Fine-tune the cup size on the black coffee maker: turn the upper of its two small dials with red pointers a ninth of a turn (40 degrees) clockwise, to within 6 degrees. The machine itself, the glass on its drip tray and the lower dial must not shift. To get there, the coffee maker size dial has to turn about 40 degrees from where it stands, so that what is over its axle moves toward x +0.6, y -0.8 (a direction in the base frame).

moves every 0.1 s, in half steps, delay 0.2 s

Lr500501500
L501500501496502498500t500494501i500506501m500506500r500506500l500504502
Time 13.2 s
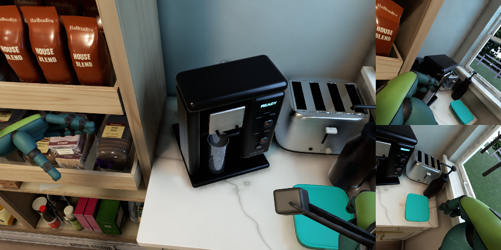C548 R555608288499600500557500582096t515488623i521606624m504606625r487607622l472604602e566563185 L445614337588537471465509407096t515512623i521394624m504394625r487393622l472396602e351667297

L501500501492506494500t500489501i500511501m500512500r500512500l500509504
L504498504486510491500t500488501i500512501m500512500r500512500
L507498504478514488500t500487500i500512500m500512500r500512500
L511498503472516485500t500488500i500511500m500512500r500512500l501506503
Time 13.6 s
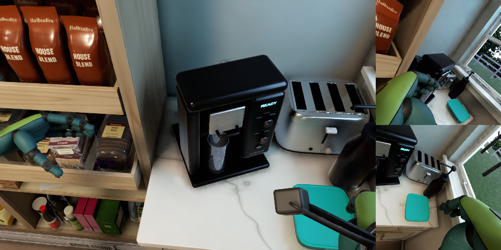C548 R555608288499600500557500582096t515488623i521606624m504606625r487607622l472604602e566563185 L446613337588533466463506407086t515504624i521403626m504402625r487402622l472402605e352667297

L513500502471516484500t500488500i500511500m500512500r500512500l501510503
L513498499471516481500t500488500i500511500m500512500r500512500l501512502
L514498498471516481500t500494500i500502500m500501500r500505500l500509501
L514498498471516481500t501479497i500510499m500504499r500504500l500507500
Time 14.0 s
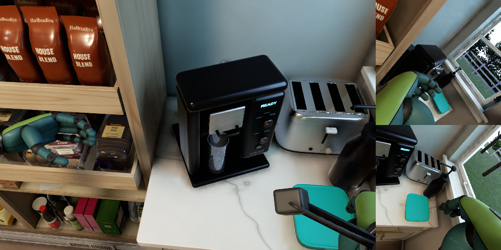C548 R555608288499600500557500582096t515488623i521606624m504606625r487607622l472604602e566563185 L448612337586514451452492413057t515489624i521417626m504417625r488417622l473412609e357671299

L516500496472516482500t500499500i500503500m500503500l500503500
L519500496469514482500t500492499i500507499m500505499l500503500
L519498496469512482500t499508501i500498500m500502500
L519496496468512484500
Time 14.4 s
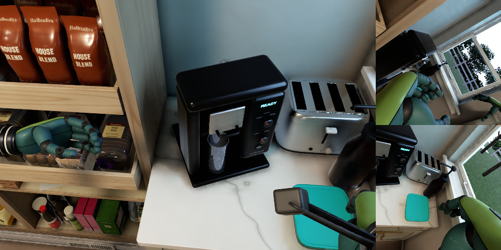C548 R555608288499600500557500582096t515488623i521606624m504606625r487607622l472604602e566563185 L451611336580490440439482423038t515477624i521425625m504422625r488422622l473420609e364676299

L520498498468512484500
L521498499466510485500t500502500
L521498499465510486500
L521498499466508488500
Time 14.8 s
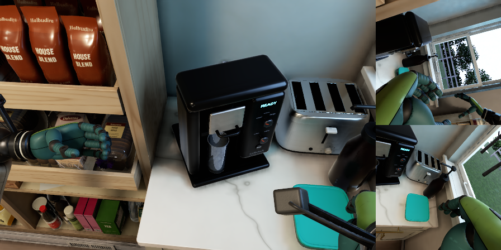C548 R555608288499600500557500582096t515488623i521606624m504606625r487607622l472604602e566563185 L455610335571465439430472434044t515482624i521424625m504424625r488423622l473421609e370681298

L523498501465508489500
L524498502463508490500
L525496504463508490500
L525496504463506490500
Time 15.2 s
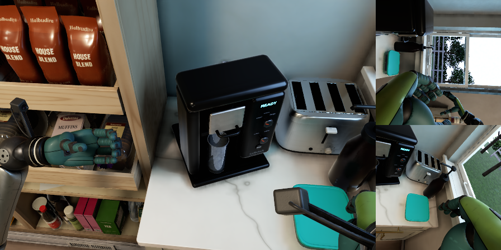C548 R555608288499600500557500582096t515488623i521606624m504606625r487607622l472604602e566563185 L459608335564446446424464446044t515482624i521424625m504424625r488423622l473421609e375686296

L525498504465506492500
L525496504463508493500
L527496505463508496500
L528496506463506496500
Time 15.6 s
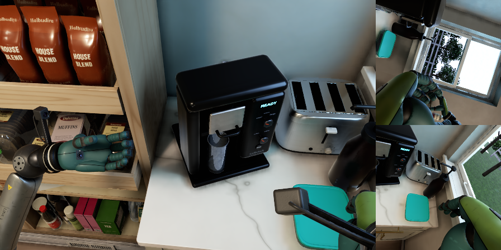C548 R555608288499600500557500582096t515488623i521606624m504606625r487607622l472604602e566563185 L465607337556426462418456464044t515482624i521424625m504424625r488423622l473421609e378688294

L528496506465506495500
L530496505463508496500
L531498504463510496500
L531498504463510496500
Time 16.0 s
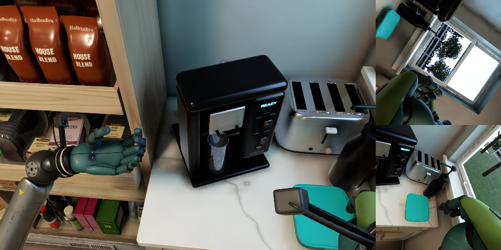C548 R555608288499600500557500582096t515488623i521606624m504606625r487607622l472604602e566563185 L470605339552417478415452479044t515483624i521424625m504424625r488423622l473421609e380689294

L534498504463510496500
L534498504463510496500
L535500502465510498500
L535502502465510498500
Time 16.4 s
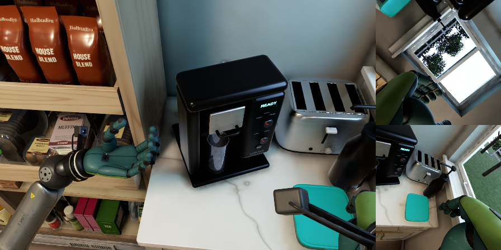C548 R555608288499600500557500582096t515488623i521606624m504606625r487607622l472604602e566563185 L478605341548412501412452503044t515483624i521424625m504424625r488423622l473421609e382688296

L537504504463512499500e510488513
L539504504463512499500e511486517
L541506505465510498500e508484517
L541510505463510496500e507482519
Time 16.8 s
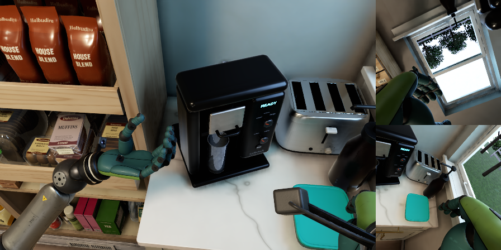C548 R555608288499600500557500582096t515488623i521606624m504606625r487607622l472604602e566563185 L486605342547415521413457523044t515483624i521424625m504424625r488423622l473421609e384685299

L542514507462512497500
L545516507463512499500
L546518508465510498500
L549524511465508498500
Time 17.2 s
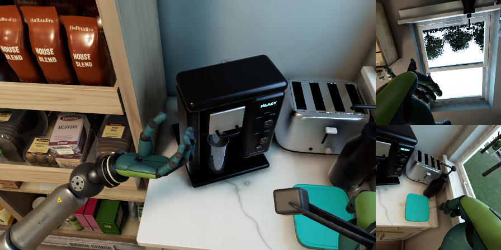C548 R555608288499600500557500582096t515488623i521606624m504606625r487607622l472604602e566563185 L496608344548422541414468541044t515483624i521424625m504424625r488423622l473421609e386682303

L552528511463508499500
L556532516462504497500
L562538519461502496500
L569542520462498495500
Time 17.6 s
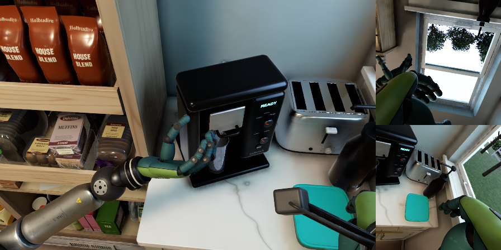C548 R555608288499600500557500582096t515488623i521606624m504606625r487607622l472604602e566563185 L507614347550435557417483553044t515483624i521424625m504424625r488423622l473421609e389676308

L574548523465494495500
L577550523466488493500
L579552525466482493500
L576550525469478493500
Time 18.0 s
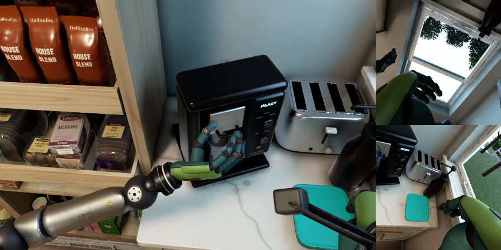C548 R555608288499600500557500582096t515488623i521606624m504606625r487607622l472604602e566563185 L522624353545451575415502552044t515483624i521424625m504424625r488423622l473421609e397669314

L570548525472476494500
L564550525473474495500
L556550524473472495500
L553552527473472492500
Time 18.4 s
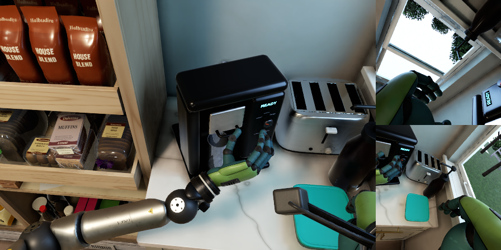C548 R555608288499600500557500582096t515488623i521606624m504606625r487607622l472604602e566563185 L536634359531466589409516538044t515483624i521424625m504424625r488423622l473421609e416669312

L550556527473474492500e587490467
L549560528475476491500e581468478
L547556530478480488500e580456480
L539548527481486488500e569458479
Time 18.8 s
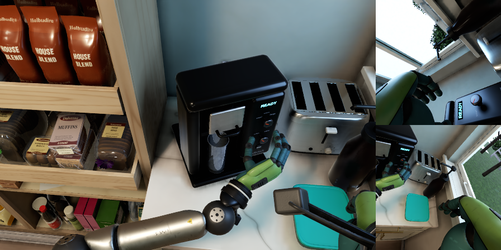C548 R555608288499600500557500582096t515488623i521606624m504606625r487607622l472604602e566563185 L548648366508486599405527511044t515483624i521424625m504424625r488423622l473421609e436670304

L526532522486492491500e549464484
L514518515492496494500e529476492
hold
L501502501
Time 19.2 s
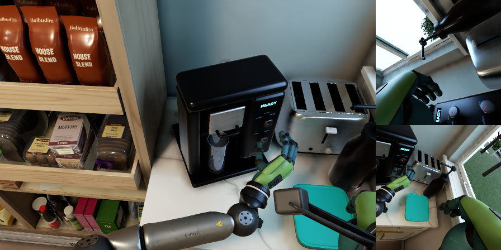C548 R555608288499600500557500582096t515488623i521606624m504606625r487607622l472604602e566563185 L555657371497498600407536498044t515483624i521424625m504424625r488423622l473421609e450661300

hold
hold
L503498509499500501500t500499500r500504500l500503500
L505494523496496504500t501493499i500503500m500501500e514470503
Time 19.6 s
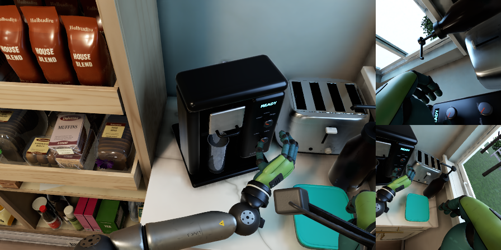C548 R555608288499600500557500582096t515488623i521606624m504606625r487607622l472604602e566563185 L556658372497499600407536498044t515483624i521424625m504424625r488423622l473421609e452660300

L506492536494496505500t500497500i500502500m500502500r500502500l500502500e521456505
L504492545t500496500i500502500m500501500r500501500l500501500e523454501
L499494548t501490498i500506499m500503499e521460499
L495496541t500499500i500501500m500500501r500502500l500502500e516470499
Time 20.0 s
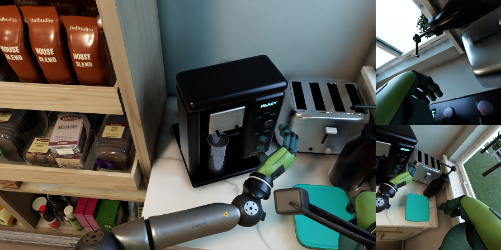C548 R555608288499600500557500582096t515488623i521606624m504606625r487607622l472604602e566563185 L556657377495501600406534495038t515478624i521426625m504425625r488426622l473424609e455654300

L493498531t500495499i500503500m500502500r500505500l500505500e510480499
L495500518t499503502i500500501m500501501r500503500l500502500
L498500507t500499501i500504500m500505500r500505500l500505500
Lt500504501i500504500r500505500l500505500
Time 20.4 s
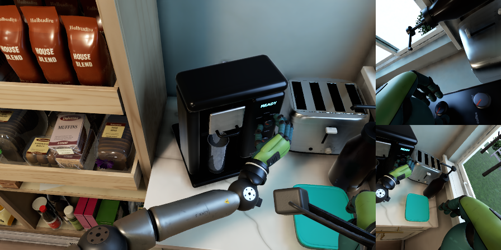C548 R555608288499600500557500582096t515488623i521606624m504606625r487607622l472604602e566563185 L555656385495501600406534495032t515474623i521428625m504426625r488428622l472426609e458647300

Li500505500m500505500r500505500
Li500504500m500505500r500505500l500505500
Li500504500m500505500r500505500l500505500
Li500505500m500505500r500505500l500505500
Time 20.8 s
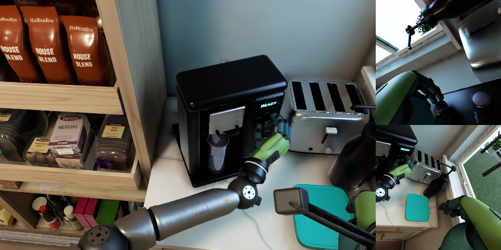C548 R555608288499600500557500582096t515488623i521606624m504606625r487607622l472604602e566563185 L555656386496501600406534495030t515477625i521433625m504432625r488435622l472432609e459647300

Li501500500m500505500r500505500l500505500
Lt500496500i500502500m500501500r500502500l500502500
Lt501488498i500505499m500502499l500501500
Lt501481495i499510497m500504498
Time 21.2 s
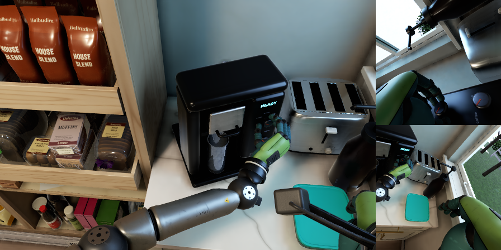C548 R555608288499600500557500582096t515488623i521606624m504606625r487607622l472604602e566563185 L555656386496501600406534495027t515478625i521435626m504436626r488441622l472439609e459647300

Lt502480494i499511496m500505497
L499500501500500506500t501482494i499511496m500506497
L500500500501498513500t501481494i499514496m500508497r500502500l500503500
L500500500499498523500
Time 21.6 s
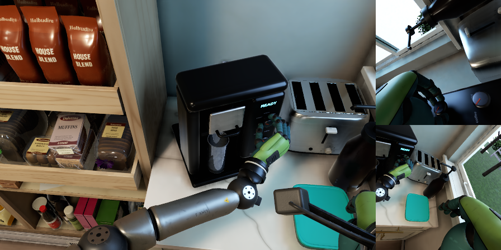C548 R555608288499600500557500582096t515488623i521606624m504606625r487607622l472604602e566563185 L555656386496501600406533495020t516471624i521436625m504436625r488441622l472439609e459647300

L500498500499498534500m501508498
L500498500499500540500
L499498501499500542500
L499498501499500542500
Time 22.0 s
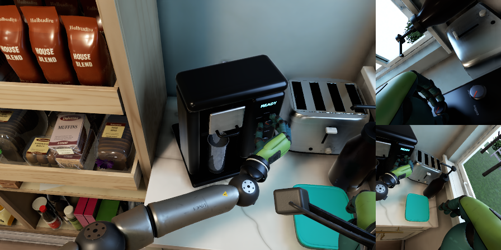C548 R555608288499600500557500582096t515488623i521606624m504606625r487607622l472604602e566563185 L555656386494501600401513494020t515471624i521437626m504437625r488443622l472442609e457646301

L499498501500500544500
L499498501500502541500
L499498501500502538500
L499498501499502531500
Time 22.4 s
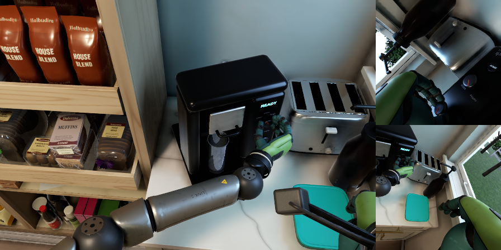C548 R555608288499600500557500582096t515488623i521606624m504606625r487607622l472604602e566563185 L555656386495500600402481495020t516472624i521437626m504437626r488443622l472442609e457642303

L499498501499502523500
L499498501501500513500
hold
hold
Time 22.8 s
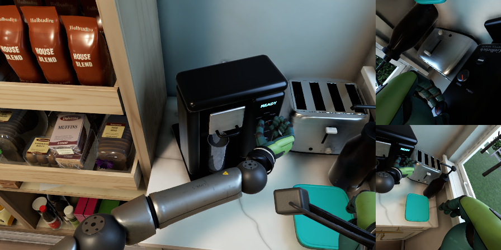C548 R555608288499600500557500582096t515488623i521606624m504606625r487607622l472604602e566563185 L555656386497500600408461497020t516471624i521437626m504437626r488443622l472442609e459639302

L499498501500500500500t500486496i500509497m500504498
Lt500496499i500503499m500501499
Lt500501500i500499500m500499500r500499500l500499500
Lt500502500m500499500r500498500l500498500
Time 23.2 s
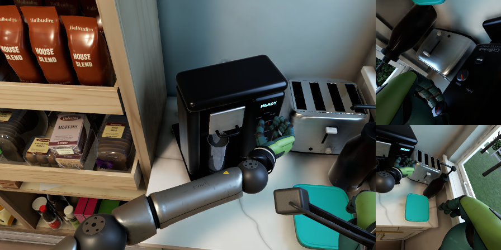C548 R555608288499600500557500582096t515488623i521606624m504606625r487607622l472604602e566563185 L555656386496500600408460497020t516472624i521436626m504437626r488443622l472442609e460638302

Lt500502500i499499500m500498500r500497500l500497500
Lt500502500i500498500m500498500r500497500l500497500
Lt499506500i500493500m500493500r500492500l500492500
Lt499505500i500492499m500493499r500490500l501489500
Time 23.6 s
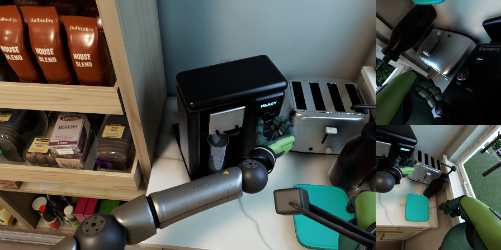C548 R555608288499600500557500582096t515488623i521606624m504606625r487607622l472604602e566563185 L555656386496500600408460496025t516474624i521434626m504435626r488441622l472439609e460638302

Li500494499r500489500l500490500
L501502499i500499500m500498500l500492500
L502502496t499503500i500499500m500497500r500494500l500494500
L505500487t499508500i500493500m500492500r500491500l501491500
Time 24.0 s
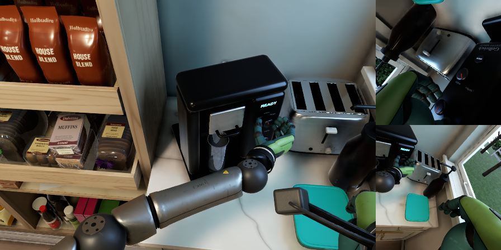C548 R555608288499600500557500582096t515488623i521606624m504606625r487607622l472604602e566563185 L555656386496500600408460496037t516479624i521426625m504428625r488429622l472428609e460638302

L505500476t500512500i500489500m500488500r500488500l501491500
L504500455
L503500439l500495500e477508519
L501500431l499496500e477506516
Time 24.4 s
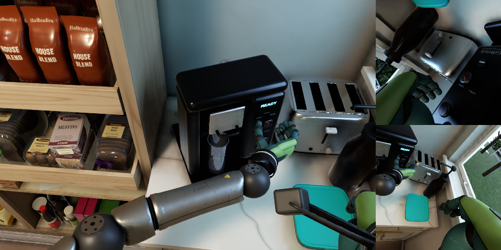C548 R555608288499600500557500582096t515488623i521606624m504606625r487607622l472604602e566563185 L556656382496500600408460496055t515488624i521418625m504418625r488418622l473418610e459639302

L501500428e481500515
L499500443l500499500e490490510
L500500462e497490506
L500500483
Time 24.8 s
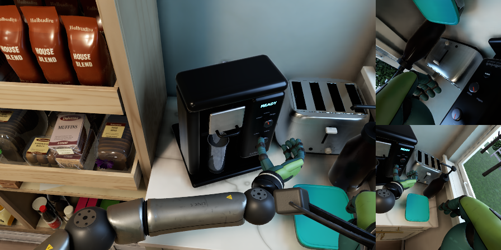C548 R555608288499600500557500582096t515488623i521606624m504606625r487607622l472604602e566563185 L556656367497499600408460497061t515491624i521416625m504415625r488415622l472413609e454640306

L502500496
hold
hold
hold
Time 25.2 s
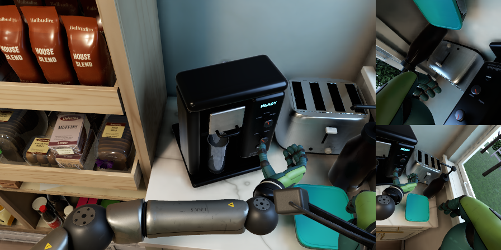C548 R555608288499600500557500582096t515488623i521606624m504606625r487607622l472604602e566563185 L556656364496500600408460496061t515491624i521416625m504415625r488415622l472413609e453639307

hold
hold
hold
hold
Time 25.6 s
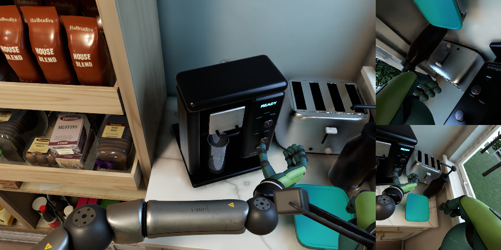C548 R555608288499600500557500582096t515488623i521606624m504606625r487607622l472604602e566563185 L556656364496500600408460496061t515491624i521416625m504415625r488415622l472413609e453639307

hold
hold
hold
hold
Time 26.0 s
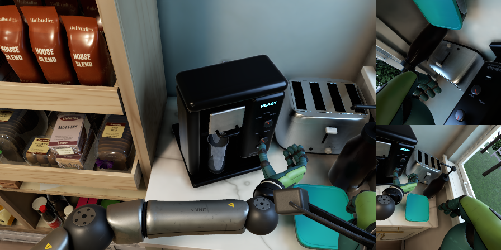C548 R555608288499600500557500582096t515488623i521606624m504606625r487607622l472604602e566563185 L556656364496500600408460496061t515491624i521416625m504415625r488415622l472413609e453639307

done
